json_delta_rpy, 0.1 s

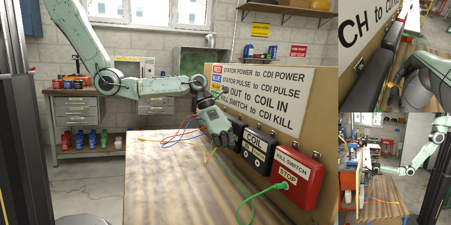R 699 -214 96, 40 9 -91, -9 -99 -13, 0, tips 22 42 128, 25 66 131, 8 54 77, -13 51 69. Base. Camera 337 -809 395, 21 94 -26, 98 -20 4

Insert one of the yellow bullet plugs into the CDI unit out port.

{"arm": {"position": {"x": 2.6, "y": 0.4, "z": -0.3}}}
